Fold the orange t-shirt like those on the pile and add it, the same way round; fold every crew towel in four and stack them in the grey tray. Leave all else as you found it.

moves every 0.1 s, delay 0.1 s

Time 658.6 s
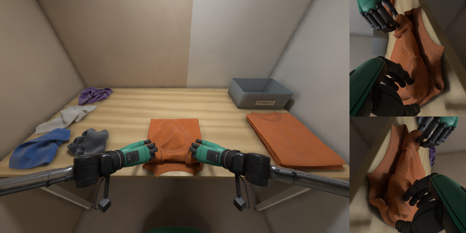C542 R530612315506577563402493519042t515517625i521576626m504574626r487576622l471578610e624553247 L470611313493577563402507481044t515483625i521424626m504422626r487423622l472423610e377548245 E500534

R507499495t500499500 L493499494503500501500t500501500i500499500
R507497495i500499500r500503500 L493497494
R507494496 L493495495
R506489497499500500500 L494489498498500500500
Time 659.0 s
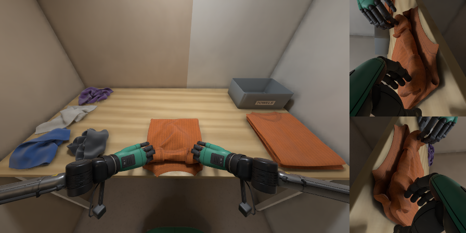C542 R532611312507575565402493518051t515514624i521580625m504580625r487579621l473582609e626551244 L467611310493575566402507481051t515486625i521420625m504421626r488420622l472418610e375547241 E500534

R506484500496500501500 L494484501495500499500
R504478506492500502500 L496478506492500498500
R502475511491500502500 L498475510491500498500
R500482509493500502500 L500482508493500498500
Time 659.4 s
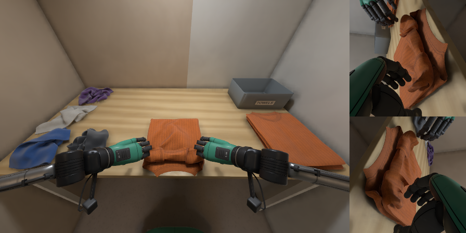C542 R534604313505580560402492519051t515514624i521580625m504580625r488579621l473582609e627546242 L465604311494580560402507481050t515486624i521420625m504421626r488420622l472418609e374543238 E500534

R499493503
hold
L500499499
hold
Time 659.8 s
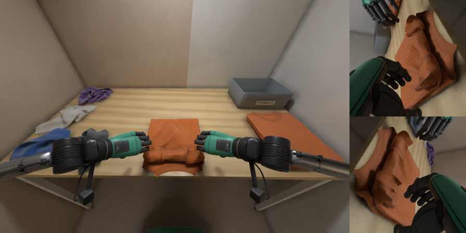C542 R534601315504583556402492519051t515514624i521580625m504580625r488579621l473582609e627545243 L465601313495582556402508480050t515486624i521420625m504421626r488420622l472418609e374542239 E500534

hold
R500498503499501500500 L501498503499499500500
R499495506498503500500 L501495506498497499500
R499490512496506501500 L502490512496494499500
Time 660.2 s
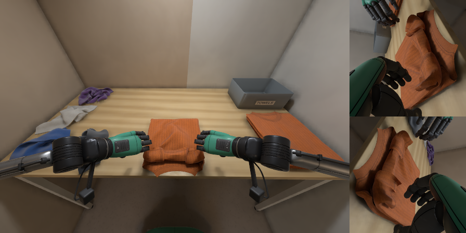C542 R534600315505583555402492520051t515514624i521580625m504580625r488579621l473582609e627545243 L465600313495583556402508479050t515486624i521420625m504421626r488420622l472418609e374542239 E500534

R498486518493508502500e495499517 L502486518493492498500e505499519
R498483525491511503500 L502483525491489497500e508498525
R497482530490513504500 L502482530490487496500e509497528
R497485532489514504500 L503484532489486496500
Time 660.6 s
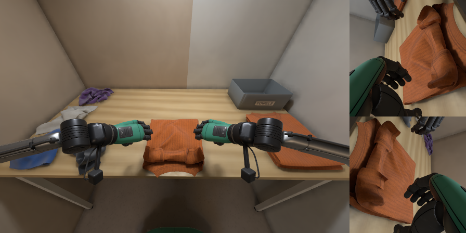C542 R534596322508587548405492531051t515514624i521580625m504580625r488579621l473582609e625546250 L465596320491588548405508469050t515486624i521420625m504421626r488420622l472418609e376542246 E500534

R497487533488514504500 L504487533489486496500
R497491533489514504500 L504491533489486496500
R497496534491514505500 L503495534490485495500
R497499534492515505500 L502498534492485494500
